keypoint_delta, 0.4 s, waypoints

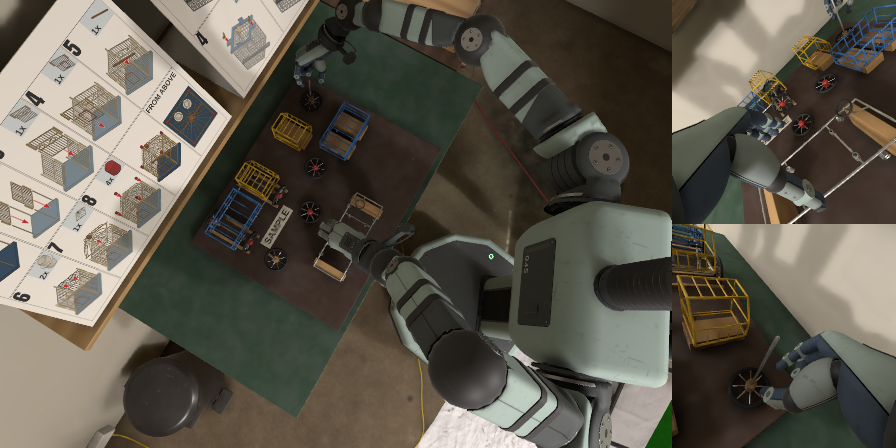R -65 1025 544, 0 92 -39, -100 0 1, 14, tips 13 20 104, 13 59 105, 5 36 63, -8 34 55. L 23 980 157, 2 99 16, 86 6 -51, 81, tips 13 10 103, 18 -89 104, 3 -89 105, -11 -90 102. Base. Camera 1099, 0 98 18, 100 0 0

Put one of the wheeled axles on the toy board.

R499500499495499500504499500t500501500i500498500m500501500r500500501 L505506508498500490497503489 B500500500
